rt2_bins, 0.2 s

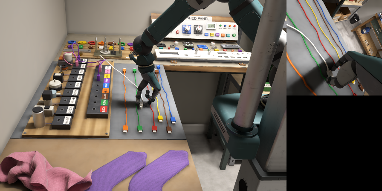R 290 424 21, -25 41 -88, 13 -89 -45, 12, tips 15 26 124, 16 65 124, 7 42 69. Base. Camera -686 522 608, 87 -9 -49, -7 -100 6

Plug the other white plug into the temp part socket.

0 128 128 128 128 128 128 212 128 128 128 128 128 128 128 128 129 128 128 128
